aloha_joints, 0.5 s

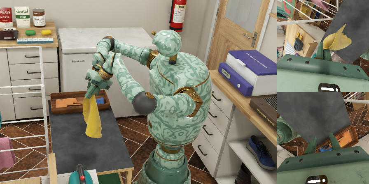R joints 107 41 -87 117 125 -112 42, 457 -153 223, 20 0 -98, 92 -33 19, 42. L joints 118 28 -83 108 117 -115 41, 518 88 349, 56 0 -83, -80 -26 -54, 2. Torso joints 318. Base. Camera 712 1371 1132, -28 -82 -50, -96 28 8
[2.067, 0.496, -1.454, 1.884, 2.035, -2.003, 0.723, 0.02, 1.859, 0.720, -1.516, 2.044, 2.186, -1.960, 0.727, 0.38, 0.318, 0.000, 0.000, 0.000]

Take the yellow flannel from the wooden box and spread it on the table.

[2.087, 0.486, -1.439, 1.821, 2.122, -2.041, 0.616, 0.00, 1.794, 0.743, -1.479, 2.076, 2.145, -1.980, 0.656, 0.38, 0.318, 0.000, 0.000, 0.000]
